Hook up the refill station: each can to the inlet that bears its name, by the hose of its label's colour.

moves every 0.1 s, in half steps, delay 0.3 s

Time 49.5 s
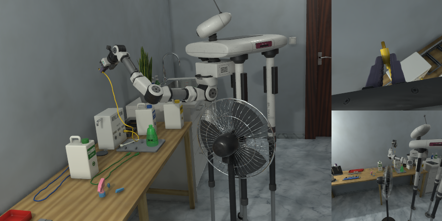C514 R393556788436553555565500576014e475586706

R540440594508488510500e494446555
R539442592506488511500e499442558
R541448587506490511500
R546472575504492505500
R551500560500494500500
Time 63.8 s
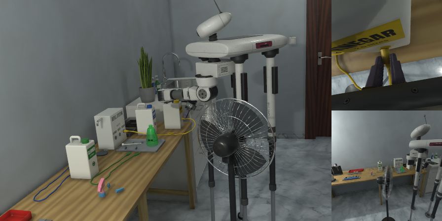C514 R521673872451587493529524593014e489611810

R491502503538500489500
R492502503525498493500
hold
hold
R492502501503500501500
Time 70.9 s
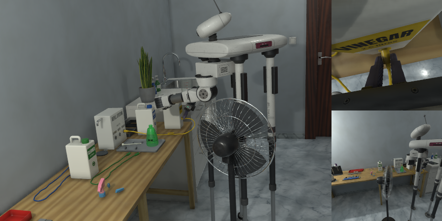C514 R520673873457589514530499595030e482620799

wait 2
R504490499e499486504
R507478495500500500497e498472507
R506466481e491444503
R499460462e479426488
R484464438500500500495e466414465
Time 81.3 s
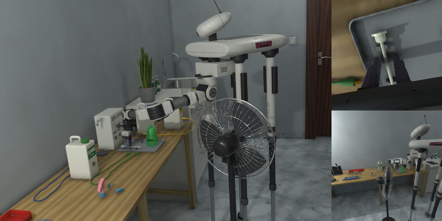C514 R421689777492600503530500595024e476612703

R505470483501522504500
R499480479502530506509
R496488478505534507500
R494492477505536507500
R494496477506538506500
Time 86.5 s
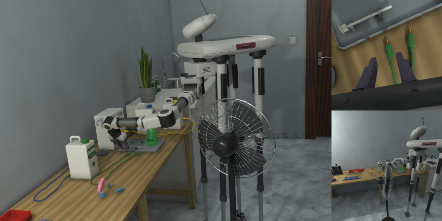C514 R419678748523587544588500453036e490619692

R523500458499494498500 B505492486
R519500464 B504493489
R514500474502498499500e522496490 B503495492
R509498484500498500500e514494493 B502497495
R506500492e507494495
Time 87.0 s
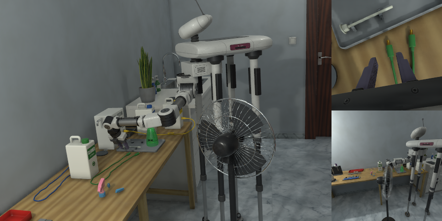C514 R418678748524587544588500453036e491620696

hold
hold
hold
hold
R503508503
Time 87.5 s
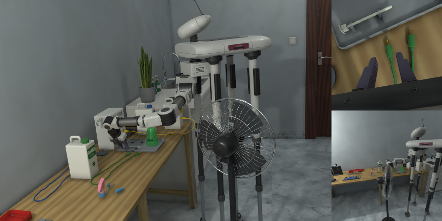C514 R419678748524587544588500453036e491619696

R506518506500502500500
R512532509500504500500
R513540512500504500500
R512542511
R507538508
R504528505e501508502
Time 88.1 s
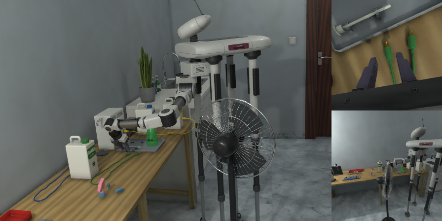C514 R421684750525587543587500451036e492622697

R501518504
R500508500
hold
hold
R500500500500502500464
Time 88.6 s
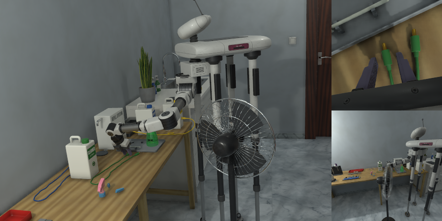C514 R422690751525587543587500451036e492625697

hold
R500500500500500500500
hold
hold
hold
hold
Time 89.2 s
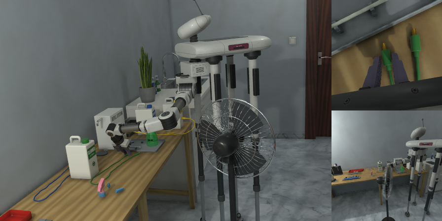C514 R422690751525587543587500451014e492625698

hold
R500488500
R500474500
R499460503500496500500
R498452507500490500500
R499458515500480500500e516484490
R498468520500472500500e521486488
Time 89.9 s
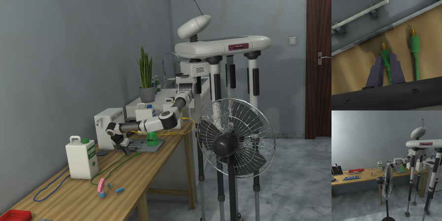C514 R422687751525587543587500451014e492623697

R498480524500466500500e526494489
R499488526500462500500e528502490
R499494526501460502500e531506491
R499494526503458501500e532508493
R496494525502458499500e529502492
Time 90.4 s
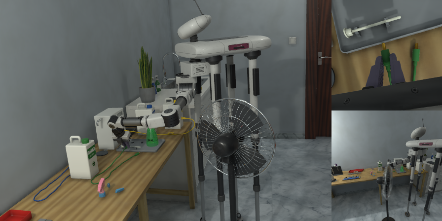C514 R421678756514587547596500472014e498621694

R496494525500460500500
R497494522498460501500
R498494524501460502500
R497494522501460502500
R497494522500460500500
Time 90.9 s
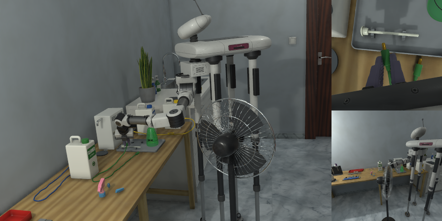C514 R421677762496587550600500508014e504621692

R498494520500458500500e513492495
R498494520500458500500e509492497
R498494520500460500500e506496498
R498494520500460500500e502500499
R498496520500458500500e498502501
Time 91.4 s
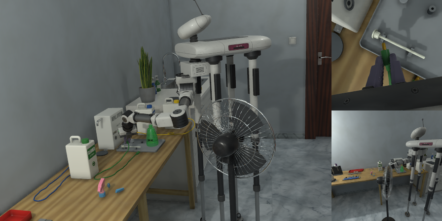C514 R420675768478587545590500543014e509621691

R498494520500458500500
R498492520500460500500
R498494520500460500500
R498494520501458502500
R500494519501458502500
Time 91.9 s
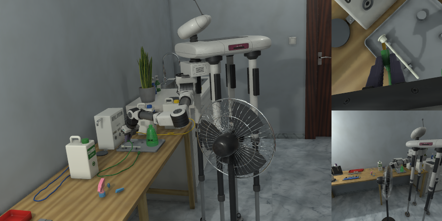C514 R420674773464587534569500573014e508622692

R496494518500462500500
R490496519500466500500
R479502518500474500500
R472506516500484500500
R470506513
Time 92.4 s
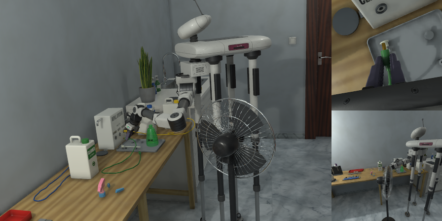C514 R419672777454586520540500592014e501629696

R477504508500498500500
R489502504
R496500501
hold
hold
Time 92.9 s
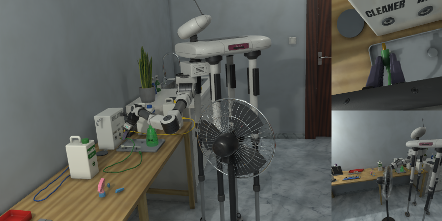C514 R413674781452586515530500595014e494631699

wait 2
R492500520499498498500e474496509
R484502540e452500521
R475502537e453502523
R471502521e469502515
R475500509
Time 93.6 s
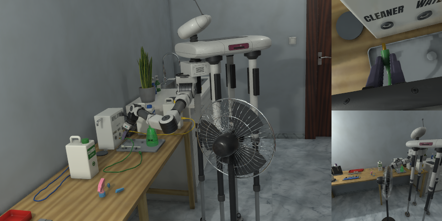C514 R411674785453587514530500596014e489631701

R479500507
R480500505
R483500506
R489498504
hold
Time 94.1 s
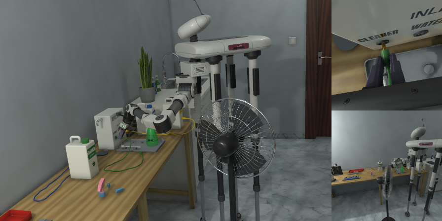C514 R405674788453587514530500596014e483631704

hold
hold
R491500505
R482500509
R476500511
R474500509
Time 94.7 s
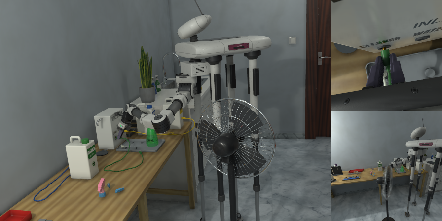C514 R404674788453587514529500596014e481631705

R477500508
hold
R479502507503502508500
hold
hold
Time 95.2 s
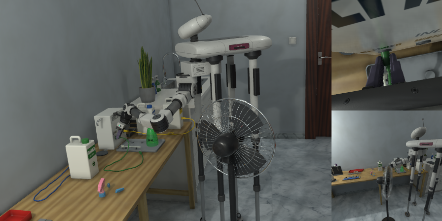C514 R402674789455588513529500596014e479630707

R491500503
R500498500
R502498499
hold
hold
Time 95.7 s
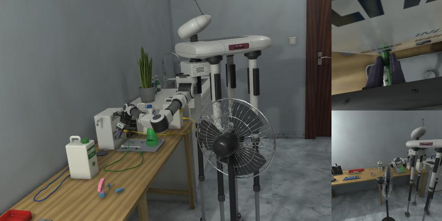C514 R402674789453587514529500596014e480631706

R503498501501502502523
hold
hold
hold
hold
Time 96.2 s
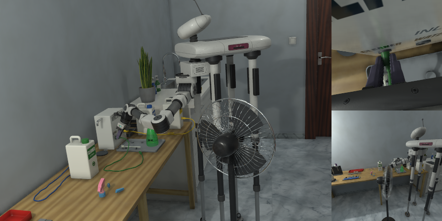C514 R402674789452587514530500596014e481631706

hold
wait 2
R504490499
R508474497501500497500e498482494
R515448499503502497500e497470491
R520426502504504494497e494462489
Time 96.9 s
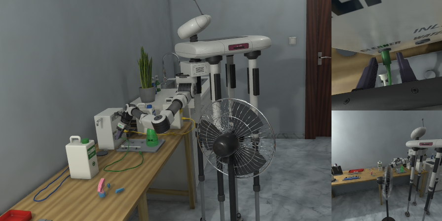C514 R402673789452586515530500595037e481631705

R523406505507506489500e490454491
R525392510508508487500e485446493
R526386514511512483500e480446498
R526388514510514481496e479450501
R524396507510514481500e485454499
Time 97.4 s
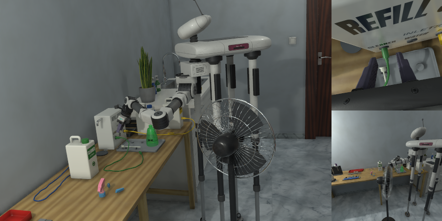C514 R407656789458588520533495594034e479620703

R525412498509518484500
R526448476511522490500
R526486453511528494500
R525524432510532499500
R526546419511536500500
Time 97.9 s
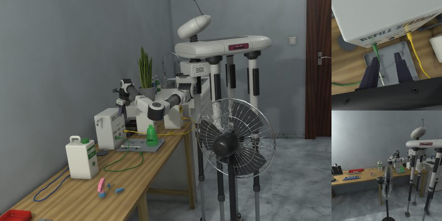C514 R414630791474591532544482588030e477611702

R529558413509536501500e584572481
R532562417508536504500e583562488
R537570423505536507500e582558492
R543578430501534510500
R547584435496532512500
